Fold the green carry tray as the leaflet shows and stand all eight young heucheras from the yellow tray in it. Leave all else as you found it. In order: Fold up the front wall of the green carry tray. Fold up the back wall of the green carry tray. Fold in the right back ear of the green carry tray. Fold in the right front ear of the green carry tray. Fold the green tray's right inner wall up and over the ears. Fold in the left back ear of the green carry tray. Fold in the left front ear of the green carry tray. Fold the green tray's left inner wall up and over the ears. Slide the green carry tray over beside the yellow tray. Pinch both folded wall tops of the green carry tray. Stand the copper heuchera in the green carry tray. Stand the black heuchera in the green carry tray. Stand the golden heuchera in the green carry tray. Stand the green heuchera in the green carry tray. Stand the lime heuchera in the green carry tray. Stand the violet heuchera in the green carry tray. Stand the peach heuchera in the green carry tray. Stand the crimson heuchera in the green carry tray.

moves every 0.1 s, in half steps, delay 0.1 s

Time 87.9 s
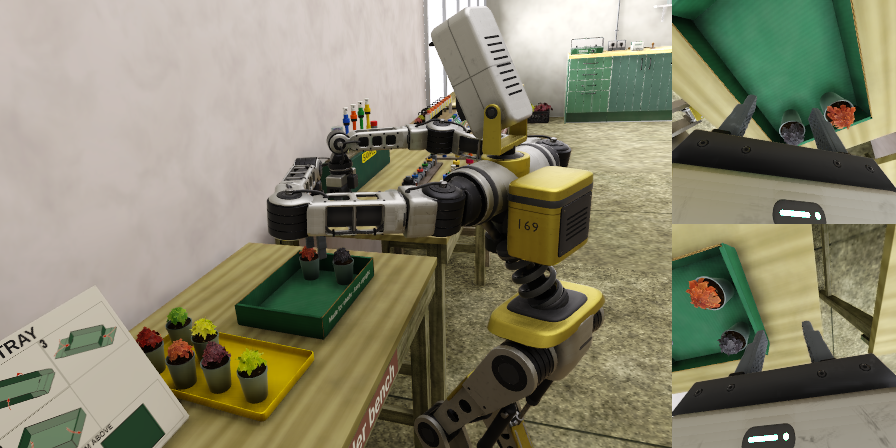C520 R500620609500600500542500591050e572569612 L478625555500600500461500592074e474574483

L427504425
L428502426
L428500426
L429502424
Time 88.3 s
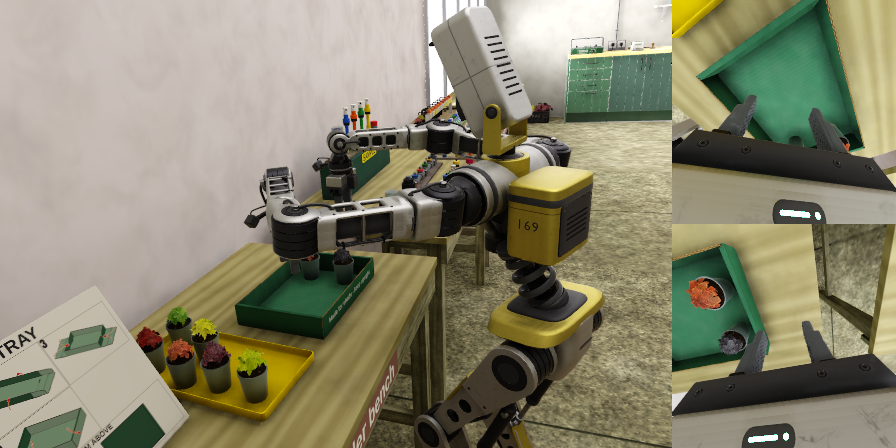C520 R500620609500600500542500591050e572569612 L461626538500600500461500592074e477577468

L429502424
L427502425
L428502426
L428502426
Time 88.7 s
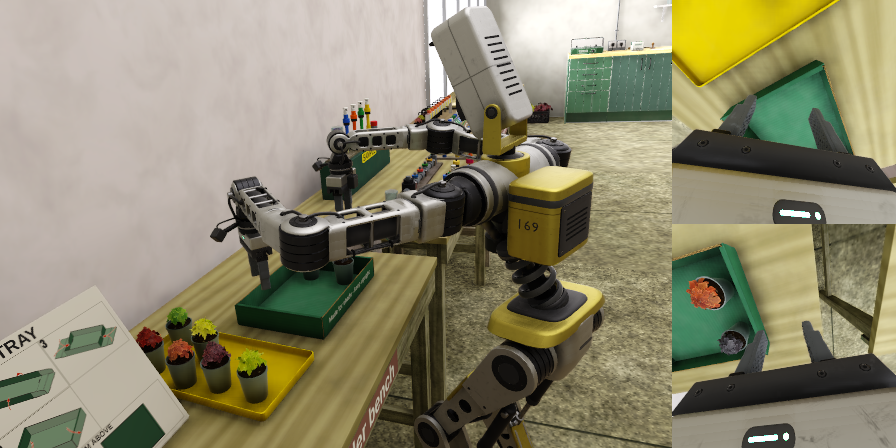C520 R500620609500600500542500591050e572569612 L445626521500600500461500592074e481578459

L427502425
L429502424
L430502428e501494504
L439502438e497492511
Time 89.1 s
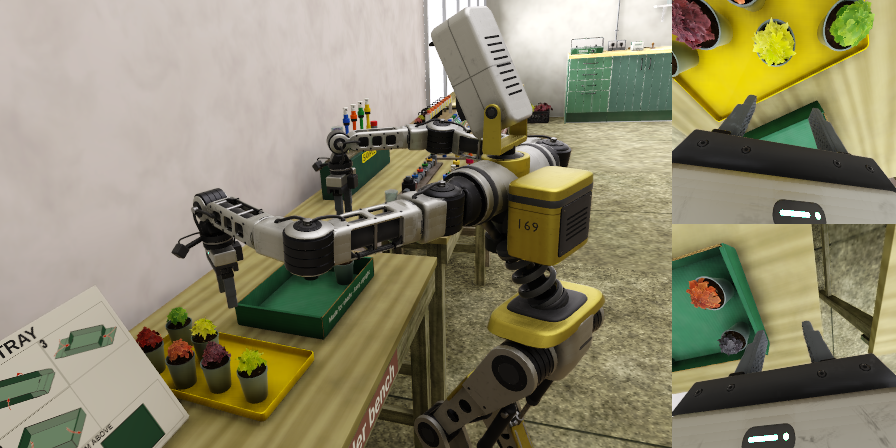C520 R500620609500600500542500591050e572569612 L430626504500600500460500592074e483579456

L454500453e494494510
L474500474
L492500492
hold
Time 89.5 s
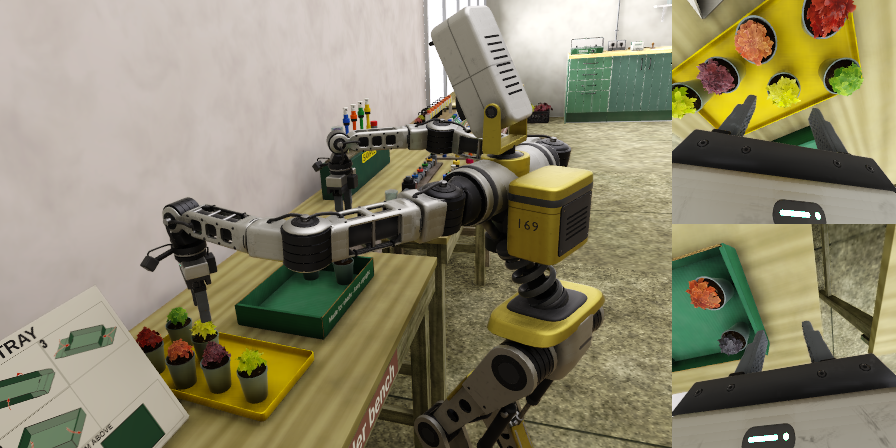C520 R500620609500600500542500591050e572568612 L419627494500600500461500592074e482578458

hold
L498526501
L498554499
L499570496
